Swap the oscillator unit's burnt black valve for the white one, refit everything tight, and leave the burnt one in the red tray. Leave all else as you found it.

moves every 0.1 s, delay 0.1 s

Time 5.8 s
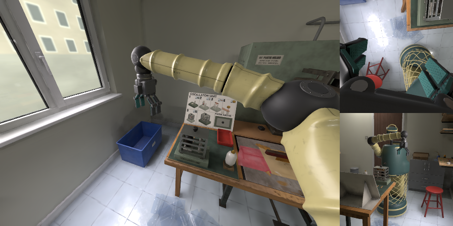C527 R468562373500600500574500433112e565528306 E543527

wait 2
R499500501501501500500
R498501503502501501500
R497502504504502501500
R495502506505503502500
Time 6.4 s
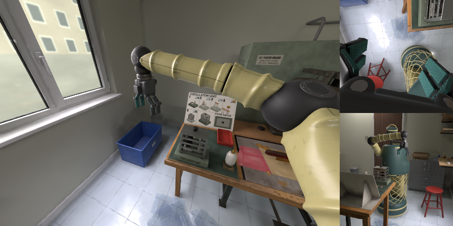C527 R467562374499600502573502432112e565528306 E543527

R493502507507504502500
R492503509508504503500
R491502510509505504500
R490502512511505505500
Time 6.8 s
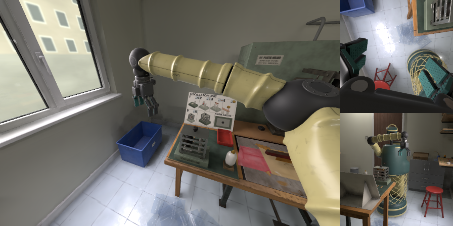C527 R464564378496599513568512428112e565528305 E543527

R488501512512505506500
R486500513513505507500
R484498514514505508500
R482497513514505510500
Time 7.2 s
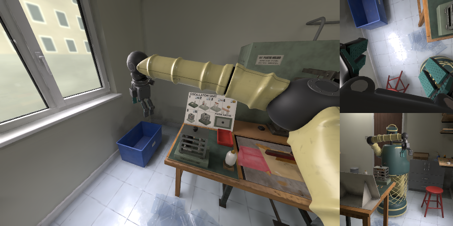C527 R458564383489595531561531427112e567527305 E543527

R480495511515504511500
R478493511515503513500e507497497
R476491509515501514500e507496496
R475489506515500515500e508497496
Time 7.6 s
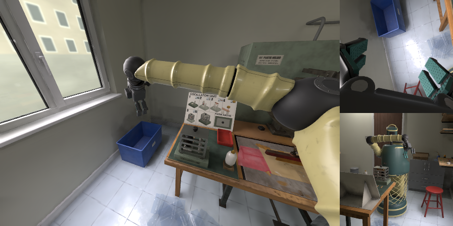C527 R449562389476583551549555433112e569526304 E543527

R475487504515499516500e509498496
R475485502514498517500e509497496
R475484501513496518500e508496496
R476484499512495519500e508496495
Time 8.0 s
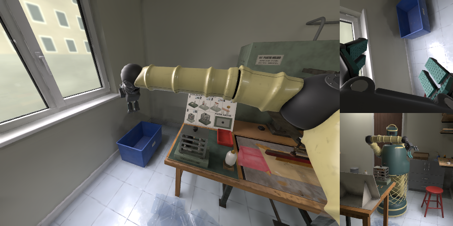C527 R438556390458563565534578447112e571525302 E543527

R479485498511494519500e508495495
R483486497509492518500e508494494
R485488495507490516500e508494494
R488491493505489515500e507494494
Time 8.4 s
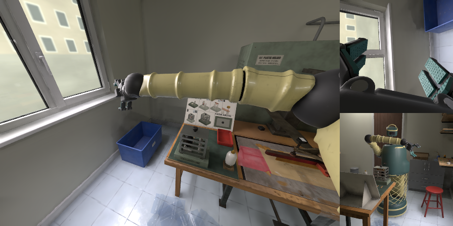C527 R430550390438539568516591462112e574522300 E543527

R491494491504487513500e507492493
R495498489503485510500e506491492
R499503488502484507500e505490492
R503507487502483502500e504489491
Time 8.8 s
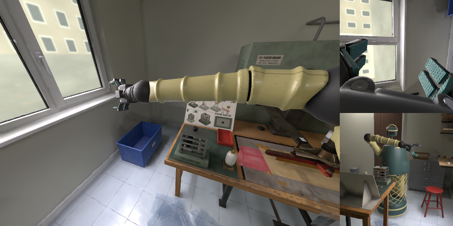C527 R426548385421524556506595469112e576518297 E543527

R508511487503483497500e503487490
R514515489503483494500e501484488
R522524489503481488500e500480486
R530527492503483484500e500482487
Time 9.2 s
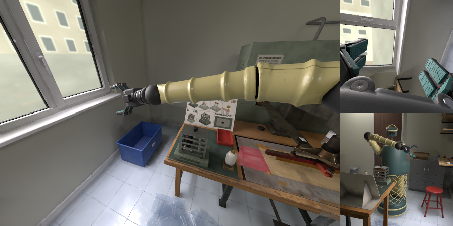C527 R429552381411524539515596474112e578513293 E543527

R535527496502485482500e498483487
R540528498501486480500e497482487
R546529499500488479500e496482487
R551528500499491478500e496483487
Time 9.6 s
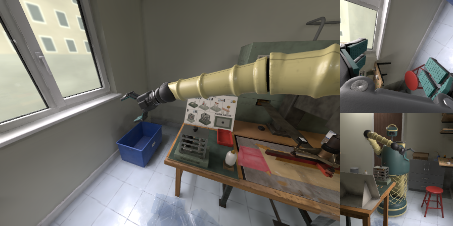C527 R444564379413546520543589485112e579507288 E543527

R556526501498493476500e496484487
R559523502498494476500e496485488
R561520502497496476500e495485489
R562516502496498476500e495486489
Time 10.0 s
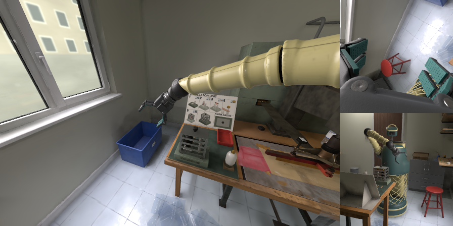C527 R471577379434575510574566490112e579501283 E543527

R562512502496499477500e494487490
R561508502496500478500e495489490
R559504501497501479500e495490491
R555501500497502481500e495490491
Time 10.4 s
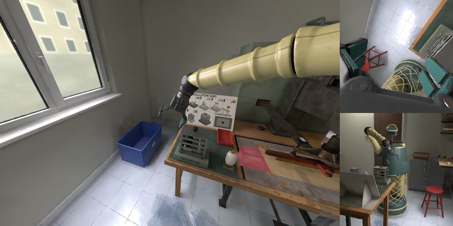C527 R497582380462592505591539487112e578496278 E543527

R550498500497503483500e495491493
R545496500497503484500e495492494
R540495499497503486500e496493495
R533495498498502488500e496495495
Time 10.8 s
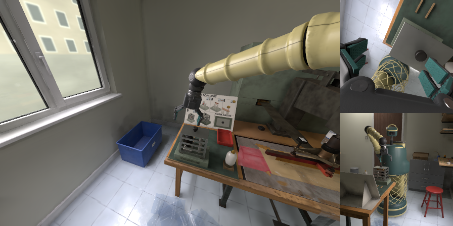C527 R517581380483598503597517483112e577492275 E543527

R527495499498502490500e496496496
R520496499499502493500e497497497
R513497499499501495500e498497498
R507498499499500497500e498498500
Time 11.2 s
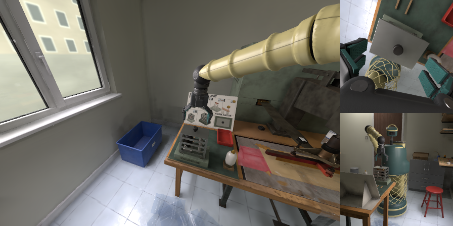C527 R530579380498600500598502479112e577490273 E543527

R503499500e498499500
R500500500500500499500e499500500
hold
hold
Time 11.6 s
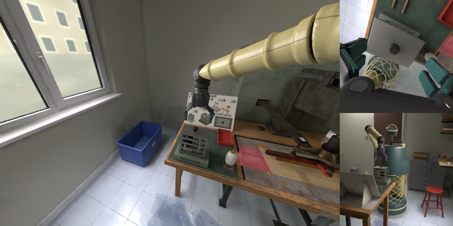C527 R531579380500600500598500478112e576490273 E543527

hold
R502500499 B500500501
B500500503
R503500499500501500500 B500500506
R503500499 B500500508
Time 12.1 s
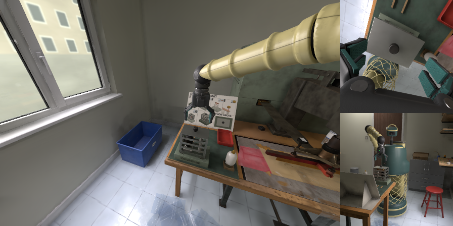C527 R532579379500600500598500479112e576490272 E543527

R506500499500501500500 B500500510
R509500497500502500500 B500500512
R511500496 B500500514
R512499496500502500500 B500500516
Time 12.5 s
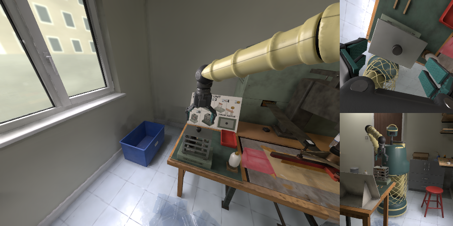C527 R535579379500600500597500476112e578490271 E543527

R515499496500503500500 B500500517
R517500495500503500500 B500500519
R519500493500503500500 B500500520
R520500492500504500500 B500500521
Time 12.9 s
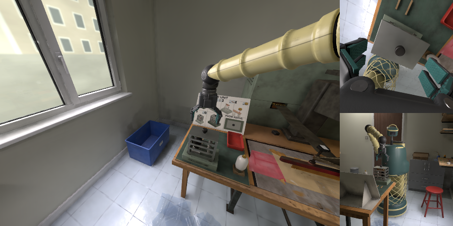C527 R541579377500600500596500473112e581489268 E543527

R521500492500504500500e513498490 B500500522
R522500491500504500500e514499489 B500500524
R524500490500504500500e513498488 B500500524
R524499489500504500500e512497487 B500500524
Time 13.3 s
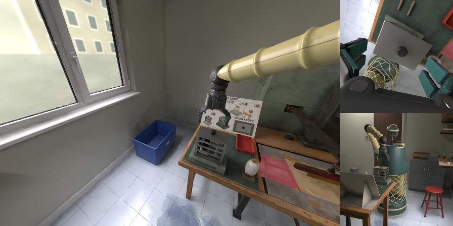C527 R550579373500600500594500467112e586487264 E543527

R525499489500505500500e512496487 B500500524
R525500488499505500500e512496487 B500500524
R525500488500505500500e512497486 B500500523
R524500487500505499500e511497485 B500500522
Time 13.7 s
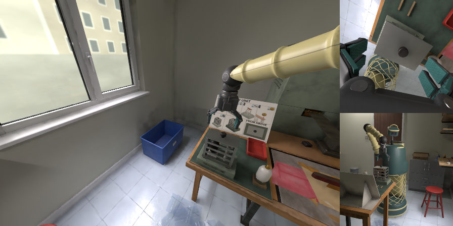C527 R561579368500600500592500461112e592486258 E543527

R524499486500505499500 B500500522
R523499487500504500500 B500500521
R522500488499504500500 B500500520
R521500488499504500500 B500500518
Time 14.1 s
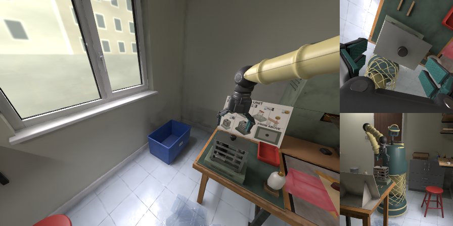C527 R571579363500600501589500454112e597485251 E543527

R519499488500504500500 B500500517
R518499487500504500500e510498487 B500500515
R516500488500503500500e509499488 B500500513
R515501490500503500500e507499490 B500500511
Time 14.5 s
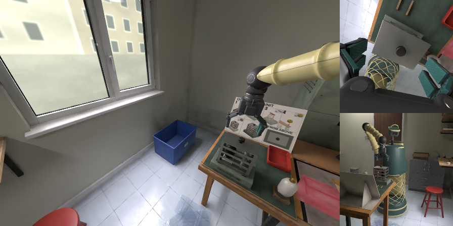C527 R580579358500600500586500449112e601484245 E543527

R512500491e505499492 B500500509
R510499492500502499500e504499493 B500500507
R509500494500502499500 B500500505
R507500495500502500500
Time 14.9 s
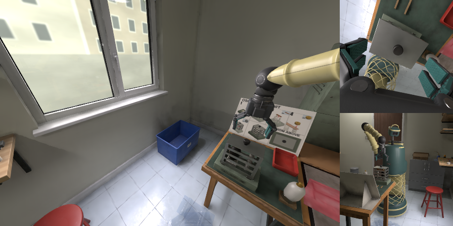C527 R586579354500600500584500446112e603483241 E543527

R505500496
R504499497500501500500
R503499498
hold
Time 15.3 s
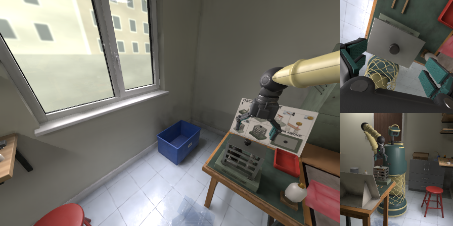C527 R588579352500600500583500444112e604483239 E543527

hold
hold
E490502
E465506
E431513
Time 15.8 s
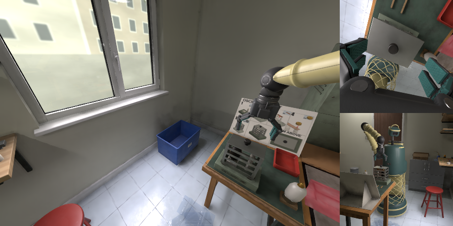C527 R589579352500600500583500444112e604483239 E543527

E400518
E384521
E386521
E407517
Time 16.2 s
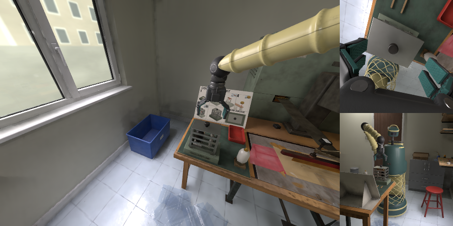C531 R537577377500600500597500477112e592481277 E522531

E442511
hold
hold
hold
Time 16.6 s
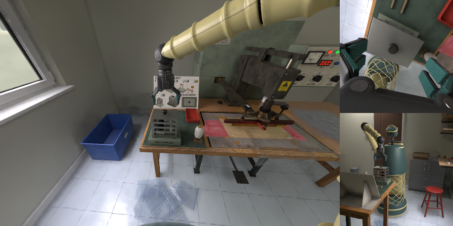C535 R488576383500600500600500509112e571480305 E504534

hold
hold
hold
R498507500500500500469
R496515499500499500460
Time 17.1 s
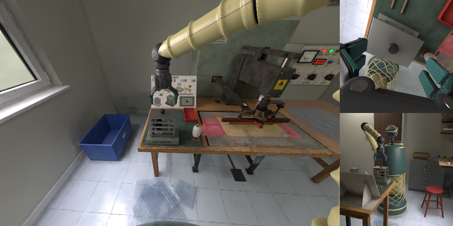C535 R486576382500600500599500510112e570480306 E503534

R494524499500499500460
R495528500500500500460
R497525500500500500475e496508510
R499517500
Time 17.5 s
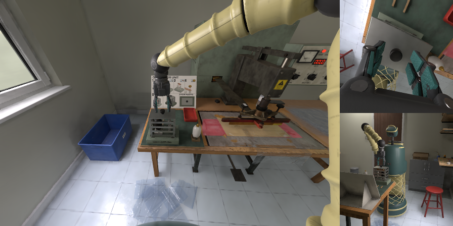C535 R484587382500600500599500511046e567481309 E503534

R500507499
hold
hold
R500500500
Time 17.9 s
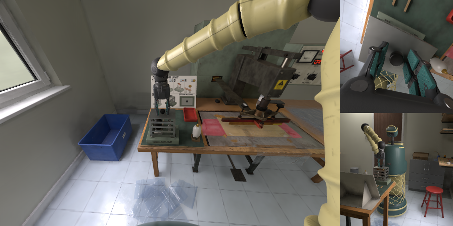C535 R484589382500600500599500511044e567483311 E503534

R500500500500500500469
R500500500
hold
hold
R500499500
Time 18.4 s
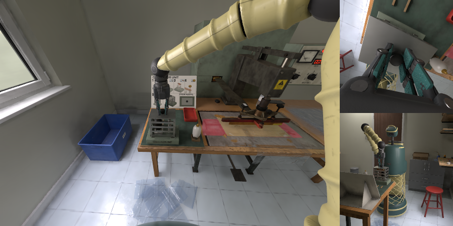C535 R484589382500600500599500511025e567483311 E503534

R500494500
R500485500
R499471500
R499458500e505491488
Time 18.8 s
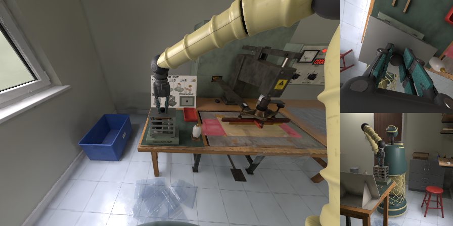C535 R484585382500600500599500511025e567482310 E503534

R500447500e506490486
R500443500e504489485
R499445503e500491488
R499454509
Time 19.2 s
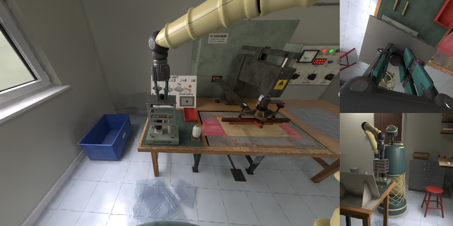C535 R484563382500600500599500511025e569478304 E503534

R498470524
R497485539
R495500551e479521532
R495509557e477528538
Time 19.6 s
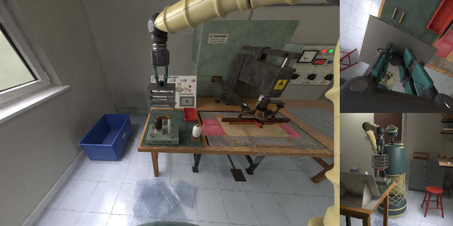C535 R483552392500600500599500511025e565479306 E503534

R495520556e476532538
R494529553e476534536
R494536549e477535535
R494540547e477538534
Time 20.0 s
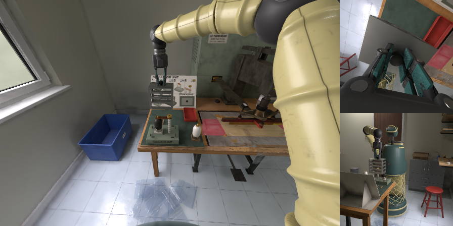C535 R480561419500600499599500511025e555492322 E503534

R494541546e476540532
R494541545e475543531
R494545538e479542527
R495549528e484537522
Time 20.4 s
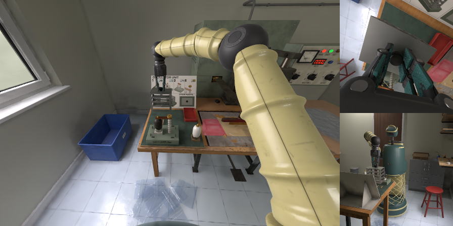C535 R478579438500600499599500511025e544511337 E503534

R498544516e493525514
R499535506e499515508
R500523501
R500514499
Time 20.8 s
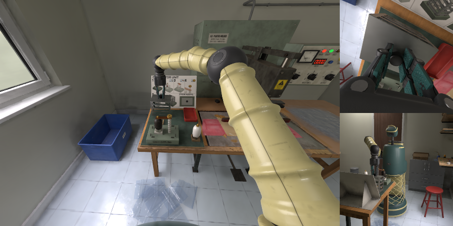C535 R477596445500600500599500511025e540523343 E503534

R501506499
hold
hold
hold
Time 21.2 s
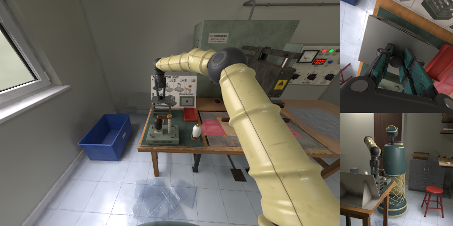C535 R477600445500600500599500511024e541524344 E503534

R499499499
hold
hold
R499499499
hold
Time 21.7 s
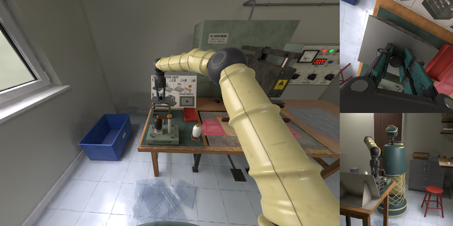C535 R477600444500600500599500511024e541524344 E503534

hold
hold
R500500500500500500519
hold
hold
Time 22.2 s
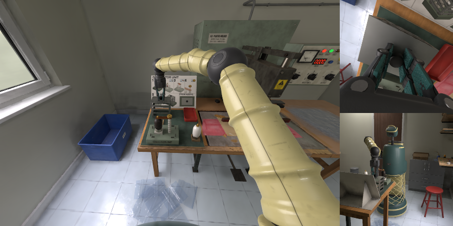C535 R477600444500600500599500511025e540524344 E503534

hold
R500495500
R500488500
R500478497
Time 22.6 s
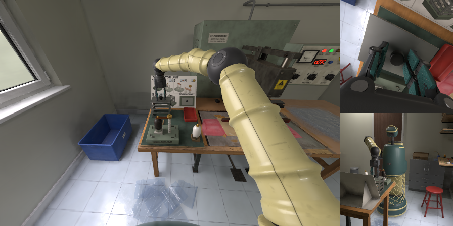C535 R477600444500600500599500511043e540524344 E503534

R501468493
R504469485500507500500
R507481474500519500500e515469483
R510493462500528500500e521461477
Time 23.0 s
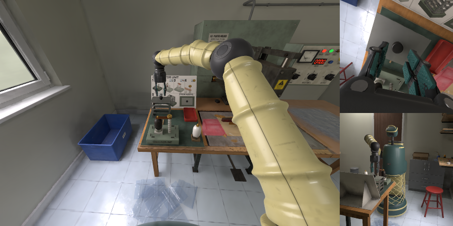C535 R477589442500600500600500510043e542516340 E503534

R513498451500534500500e522454469
R515499444499538500500e518451462
R516499441499539500500e513452458
R516500441499538500500e507454456
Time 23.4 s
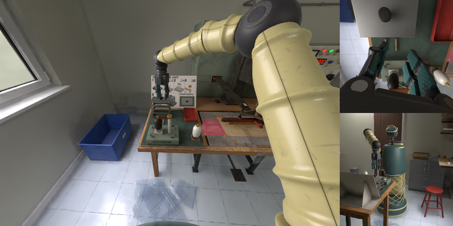C535 R483587421500600501591501459043e550497327 E503534

R516500441499538500500e502457454
R515500443499537500500e497461453
R514500447499535500500e493466454
R512500456499529500500e492474462
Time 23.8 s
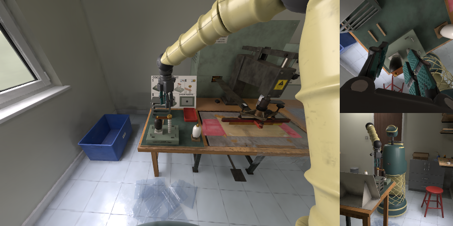C535 R490587396500600501555501417043e552478307 E503534

R508500470499520500500e493483474
R504500484499511500500e495492486
R502501495499505499500e498498496
Re499500501
